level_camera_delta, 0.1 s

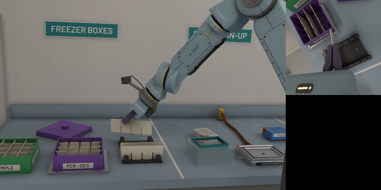R -40 299 937, -66 74 13, 19 0 98, 1. Camera 419, 1 23 97, 100 -4 0

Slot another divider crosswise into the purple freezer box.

R485499494500520499499
